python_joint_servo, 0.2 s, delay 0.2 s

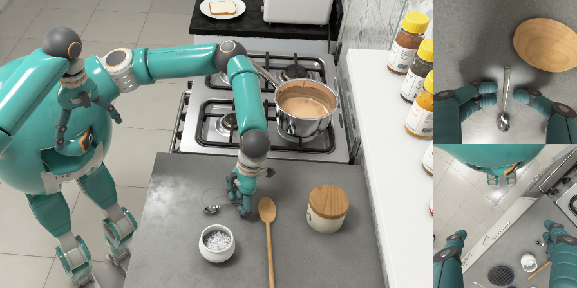R joints 140 39 -53 101 -54 110 -163, 303 16 265, 0 0 -100, 0 100 0, 126, tips 0 -75 146, 12 74 147, -12 74 147. L joints 116 75 -92 87 -67 79 11, 552 275 0, -6 -14 -99, 92 -39 0, 22, tips 0 20 129, 12 -19 129, -12 -19 130. Torso joints 396. Camera 1072 -228 994, -53 44 -72, 64 77 0
right.servo_j([2.450, 0.681, -0.916, 1.770, -0.944, 1.929, -2.849])
right.gripper.move(0.126)
right.move_thumb(0.000, -0.075, 0.146)
right.move_index(0.012, 0.074, 0.147)
right.move_middle(-0.012, 0.074, 0.147)
left.servo_j([2.023, 1.312, -1.606, 1.521, -1.172, 1.375, 0.184])
left.gripper.move(0.022)
left.move_thumb(0.000, 0.020, 0.129)
left.move_index(0.012, -0.019, 0.129)
left.move_middle(-0.012, -0.019, 0.130)
torso.move(0.396)

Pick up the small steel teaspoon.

right.servo_j([2.450, 0.681, -0.917, 1.767, -0.945, 1.930, -2.851])
left.servo_j([2.018, 1.310, -1.607, 1.518, -1.171, 1.371, 0.181])
left.gripper.move(0.011)
left.move_thumb(0.000, 0.014, 0.129)
left.move_index(0.012, -0.014, 0.130)
left.move_middle(-0.012, -0.013, 0.130)
